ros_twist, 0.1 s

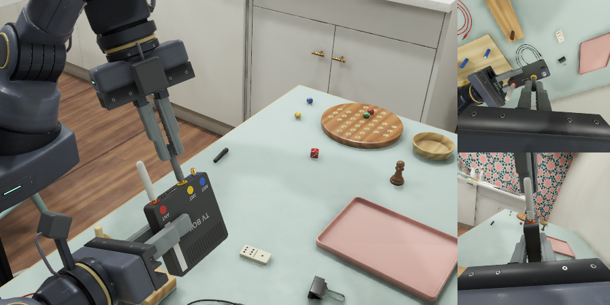R 646 101 170, -16 99 -3, 90 16 40, 20. L 605 132 251, 40 4 -92, 26 95 16, 8. Camera 1053 -190 606, -61 57 -55, 69 73 0

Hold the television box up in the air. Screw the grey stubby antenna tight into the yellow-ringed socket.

right_twist: {linear: {x: 0.000, y: 0.000, z: 0.000}, angular: {x: 0.00, y: 0.00, z: 0.00}}
right_gripper: {position: 0.000}
left_twist: {linear: {x: 0.003, y: -0.003, z: 0.000}, angular: {x: 0.00, y: 0.00, z: 0.00}}
left_gripper: {position: 0.019}
